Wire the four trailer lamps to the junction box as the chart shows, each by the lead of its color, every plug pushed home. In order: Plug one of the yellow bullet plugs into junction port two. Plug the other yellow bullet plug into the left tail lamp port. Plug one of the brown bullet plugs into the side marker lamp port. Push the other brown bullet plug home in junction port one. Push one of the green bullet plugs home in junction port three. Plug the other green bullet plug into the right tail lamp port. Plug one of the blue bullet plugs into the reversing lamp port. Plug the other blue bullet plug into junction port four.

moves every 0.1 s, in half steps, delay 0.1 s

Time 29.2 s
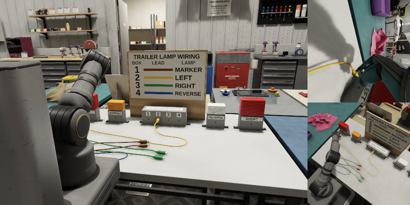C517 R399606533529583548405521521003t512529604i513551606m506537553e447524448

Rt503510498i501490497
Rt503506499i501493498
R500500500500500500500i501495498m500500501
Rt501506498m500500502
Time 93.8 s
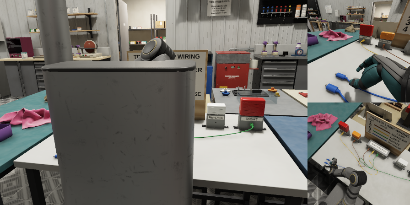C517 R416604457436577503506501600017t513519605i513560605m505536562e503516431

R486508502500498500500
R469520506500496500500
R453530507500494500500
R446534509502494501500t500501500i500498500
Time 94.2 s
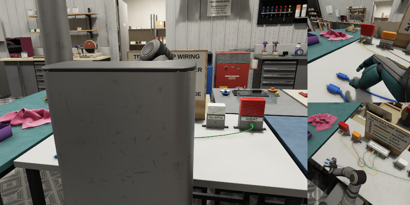C517 R413606458436577503505500600017t513519605i513560605m505536562e502517432

R453534507t500504499i500497500
R463532505t500503500i500499500
R475528502500498500500t500505500i500496500
R484522502i500496500
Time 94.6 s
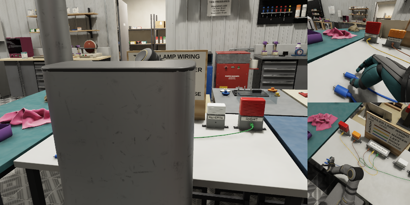C517 R406611459436577502502500600013t513522604i513558605m505536562e495524437

R491514500t500504500
Rt500505500i500496500
Ri500496500
Rt499504500i500496500
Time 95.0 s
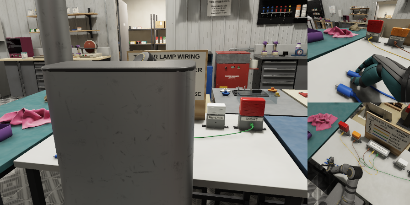C517 R404614459436577501502500600006t514526605i513554605m505536562e493527439

Rt499505500i500495500
Rt499504499i500497499
R502500501t500508497i501493497m500500498
Rt500511495i502490496m500500497
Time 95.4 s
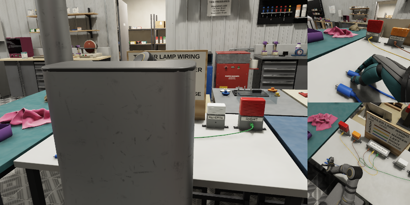C517 R404614459436577501502500600004t514528605i513552606m505536562e493527438

R508484501t500509497i501492498
R518454504500502500500t499505498i500496499m500500497e524464480
R546428514500506500500t499503499i500497499m500500497
R584416529500514500500t500503499
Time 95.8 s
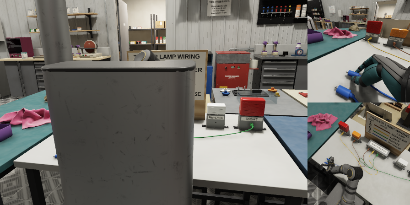C517 R405610459436577501502500600003t513529604i513552605m505537559e494525438

R619428542497524501500m500500498
R643448553496532500500t501505499i501495499m500500498
R656468558496538500500t501507498i501494498e579446430
R660482563496542500500t501508498i501493498m500500498e573460434
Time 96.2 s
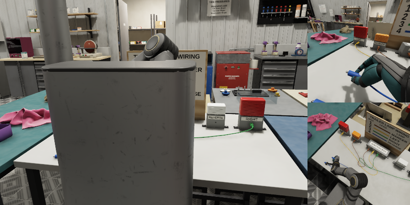C517 R423600466436577509515501599004t513528604i513552605m505537556e506512428

R661490561496544500500t501509498i501492498m500500498e564470439
R662494559495546502500t501510497i501491497
R661496556495548502500m500501498
R662498555495550502500t501510497i502489497
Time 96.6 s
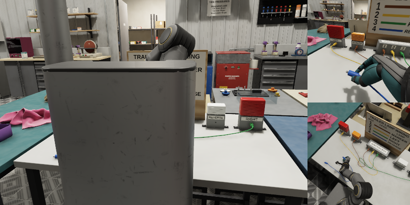C517 R448598476439576521538504593003t513529604i513552605m505537554e516507417

R662498550495554502500
R661500546494554504500e521486459
R661500541494556504500e519488462
R661500537494556504500t501509497i501492497e516492468
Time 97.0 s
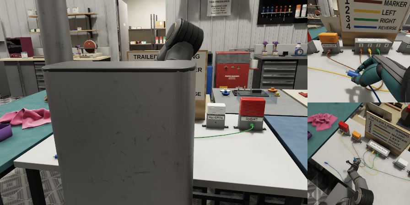C517 R474598484446576536562508578003t513529604i513551605m505538553e521503409

R663498533496558505500t501508498e512494473
R662498529496556505500t502509497e512496479
R663500522496558505500t501510497i501490497e512498483
R665500519496556505500e514502489
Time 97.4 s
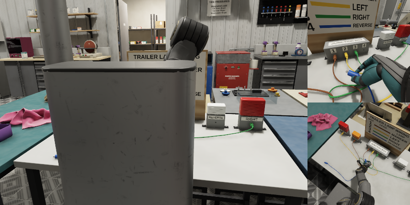C517 R500597489457576548582512555003t514529604i513551605m505538553e524502404

R664500514498556505500i501491497e517504492
R665500512498556505500i502490497e519508496
R665500508498556505500t501509497i501491497e525512498
R666502506498554504500t501508498i501492498
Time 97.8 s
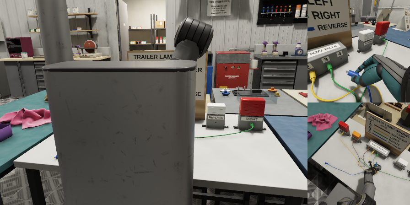C517 R526598492471576558595516528003t513529604i513551605m505538553e526503403

R667504504498552504500t501509497i501491497
R669506505500550504500t501508498i501492498
R662514511500546504500t501509497i502491497
R650526521500540504500t501511497i502490497e557554525
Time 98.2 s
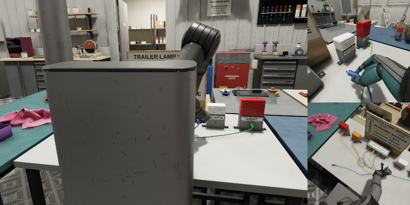C517 R553598493486575564598519500003t514529604i513552605m505538553e531506403

R622540530501532503500
R584548537499522502500
R547544536500512500500
R521530527500506500500
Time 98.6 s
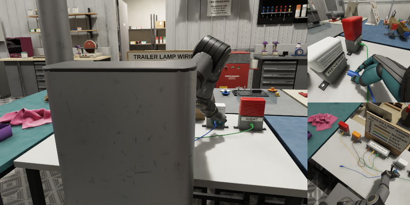C517 R572604497495575566596521483003t514529605i514552605m505538553e539514408

R509516515
Rt500507498i500493498
R501500503t500504499i500496499
Rm500500502
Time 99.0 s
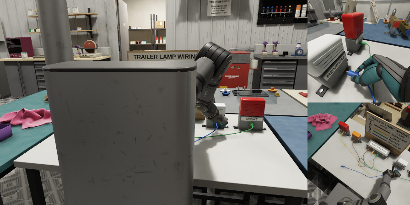C517 R574607500496575566596521482003t514529605i513552605m505538553e542519411

hold
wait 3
R498500499
hold
R498500499
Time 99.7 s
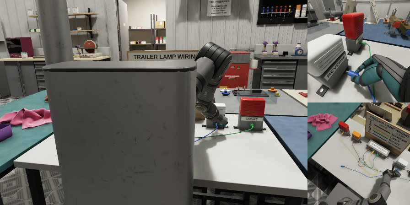C517 R574607500496575566596521482004t514529605i513552605m505538555e542519411

hold
hold
R500500511
R500500520500498500500
R501502527
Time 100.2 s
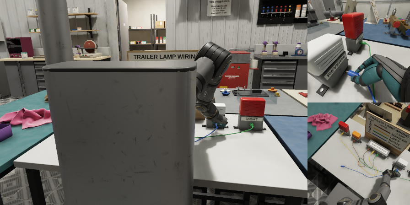C517 R574607500496575566596521482004t514529605i513552605m505538555e542519411

R504500526
R503500523
R503498519
hold
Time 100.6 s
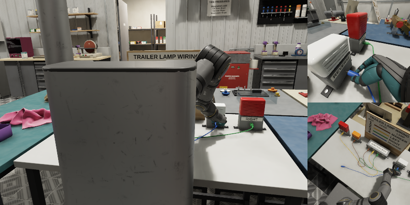C517 R574607504496575566596521482004t514529605i513552605m505538555e542521414

R501498507
hold
Rt501505498i501494498m500500501
Rt501506498i501493498
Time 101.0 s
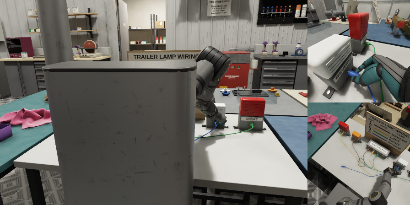C517 R574607505496575566596521482004t513529605i513552605m505538555e542522414

Rt501508497i501492497m500500499
Rt502509497i502491497m500500498
Rt502510497i502490497
Rt503517494i503483494
R501500507t503524489i504476489
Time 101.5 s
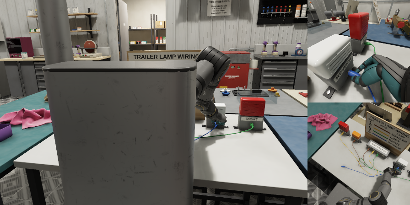C517 R574607505496575566596521482003t513529604i513552605m505537554e542522414

R500498511t503525489i504475488
R500500515
R498498514498498495500t504524489m500500499
R495498515498498486500i504475488
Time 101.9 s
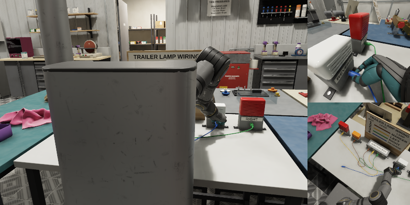C517 R575607506496575566596521482002t512530604i514551605m505537554e542522415

R496496514495498478500
R496498514495500472500
R496502514494500469500
R493504515495498467500
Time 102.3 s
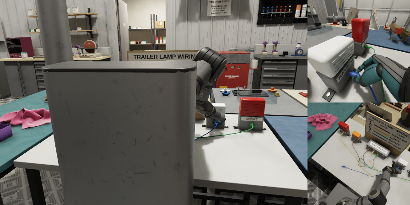C517 R575607506505577563598509482001t512531604i513551605m505537553e540523417

R492504514495498467500
R489502515494498469500
R491500516494500469500
R493498515494500469500
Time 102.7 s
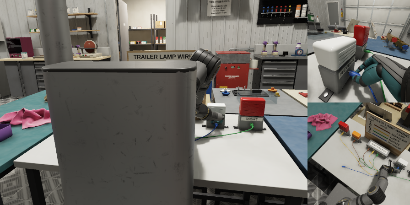C517 R574607507519578560598489482001t512531604i513552605m505537553e536524422

R496500514496498470500
R499504513495498472500
R497504512496498474500
R497504512495498476500
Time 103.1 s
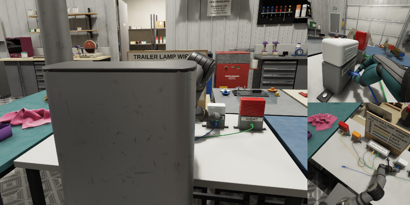C517 R574607508530576558595476482001t513531604i513551605m505537553e535526425

R497502512499498487500t506524489
R499502513502498505500e508506497
R501500513504498515500
R501500513504498515500
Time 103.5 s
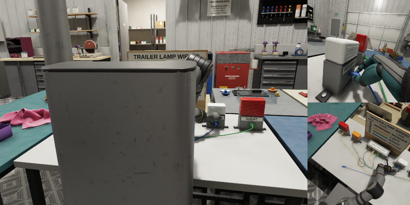C517 R574607508534574558594470483001t513531604i513551605m505537553e533528427

hold
hold
hold
R499500506499498502500t505518492i503481492
R500500500t502506498i501493498
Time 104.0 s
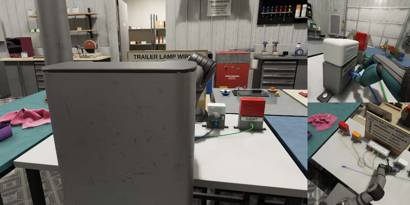C517 R574607508530575559595475482001t512531604i513551605m505537553e535527426

Rt500499500i500501500
Rt500499500i500501500
R499500502500500500500t500498500i500501500
Rt500498500i500501500
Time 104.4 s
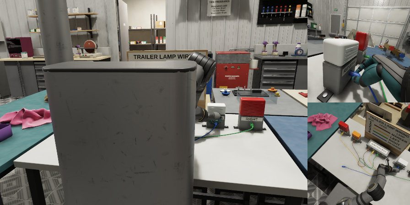C517 R574607508529576559596476483005t512529604i513554605m505537553e535526425

R500500500t500492500i500505500m500500501
Rt500491500i500508500m500500502
Rt501493500m500498506
Rt501496500i500502500m500498507
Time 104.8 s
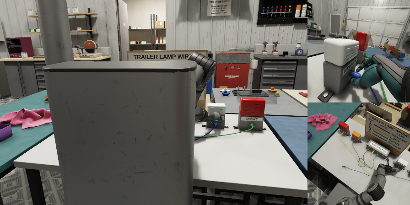C517 R574607508530575558595476483014t512522604i513560605m505537554e535526425

R497488488i500499500m500499506
R490468467500498500500i500498500m500501504
R466450450501488503500m500501503
R431442443500470504500
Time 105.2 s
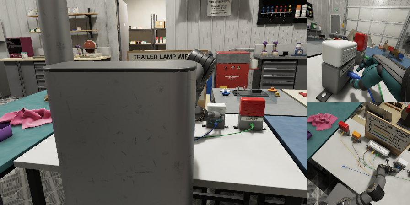C517 R573604505529575559596476483016t513519604i513560605m505536561e535525424

R396452449499452506500
R371472465499438506500
R361490478499428508500e479448445
R360500486498424510500e491462452
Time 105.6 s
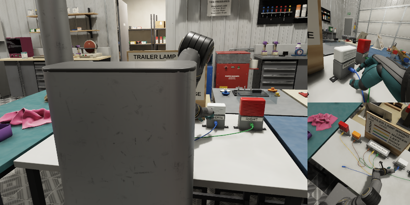C517 R557597498512576564597478507017t513519604i513560605m505536562e530511414

R362502486497422512500
R365502484495422511500
R367502478495420511500
R370500473494420508500
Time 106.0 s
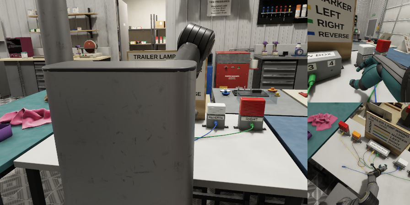C517 R534597496482577562587483546017t513519604i513560605m505536562e529506407

R372500467494418508500
R372500463494420508500e550516457
R373502456492420508500
R373500450492420508500
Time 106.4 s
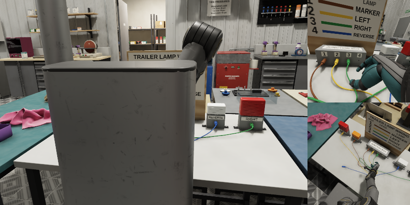C517 R513598491455577545560489579017t513519604i513560605m505536562e532505401

R376498445493420506500
R376498438493420506500
R377500432492422503500
R375502427492424503500
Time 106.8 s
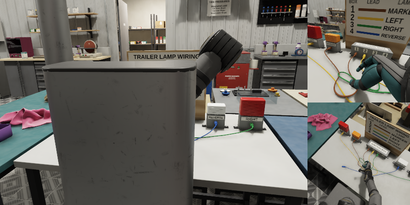C517 R492598481439577518522494597017t513519604i513560605m505536562e542511395

R374508424493430501500
R374516424493436501500
R386522432493448501500
R407528448495462502500
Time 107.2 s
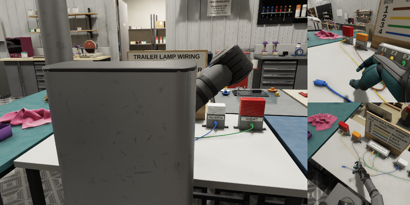C517 R472600468437577492485498599017t513519604i513560605m505536562e550521397

R437526465497478501500
R462520481
R482510492500496500500
hold
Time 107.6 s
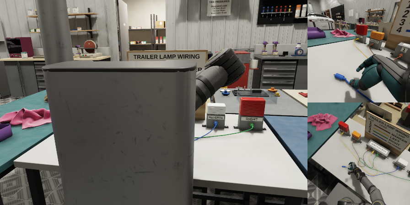C517 R462604462438577482472500596017t513519604i513560605m505536562e549523405

hold
hold
R485510495500498500500
R467520492
R451530487
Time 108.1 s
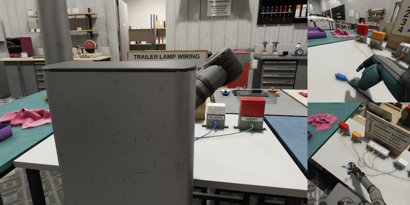C517 R461604462438577482472500596017t513519604i513560605m505536562e548523406

R447536487500498500500t500499500i500499500
R451536487500498500500t500504500i500495499m500500499
R459534488t500501500i500497500m499500500
R473528492t500504500i500495500
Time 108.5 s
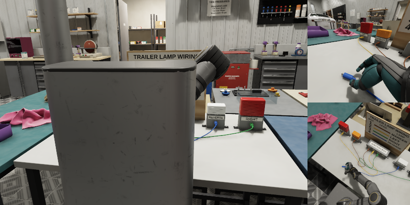C517 R453610460439577481470500595016t513519604i513559605m505536562e540521415

R483524494t500503500i500496500m500500501
Ri500495500
R496508498t500503500i500495500
Rt500503500i501496500
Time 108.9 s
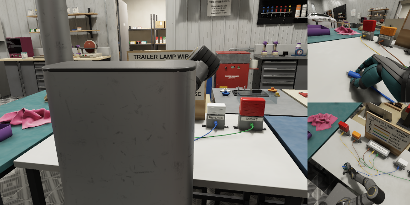C517 R449614459439577481470500595009t513523604i513554605m505536562e536522421

Ri501495500
Rt499504500i500495500
Rt499500500i500498500
Rt499505499i500495498m500500499
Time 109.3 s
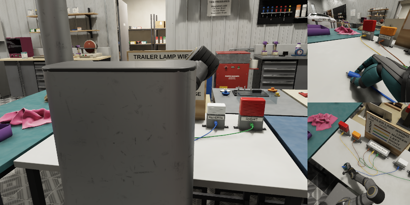C517 R449614459439577481470500595006t514525604i513550606m505536563e536522421

Rt500509497i501491496m500500497
R504488500t500510497i501490496
R513462506t500511497i502490497m500500497
R530434520498510499500t500509498i501492498m500500497
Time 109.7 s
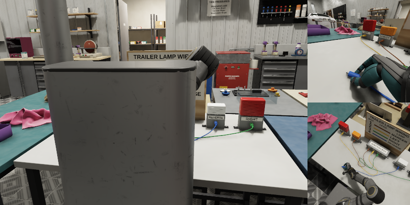C517 R449614459439577481470500595004t513526604i513549605m505536561e536522421

R553418543496528500500t500506499i501495499
R574424564496546500500t501505499m500500497
R588442577494560499500t501506499i501494498
R595464582494568499500t501507498i501492497m500500497
